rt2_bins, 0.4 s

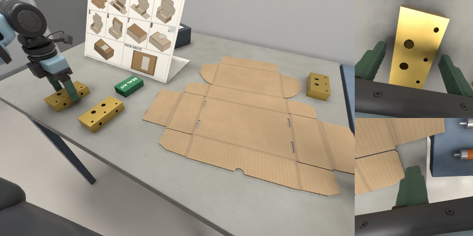R 467 -272 49, 0 -1 -100, 1 -100 1, 0. L 505 496 30, -1 0 -100, -24 -97 0, 78. Base. Head 19 47. Camera 215 26 368, 65 22 -73, 32 -95 0

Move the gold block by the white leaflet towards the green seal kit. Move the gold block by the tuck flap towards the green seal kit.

0 128 128 128 128 128 128 254 126 117 152 128 128 128 74 128 128 128 128 128
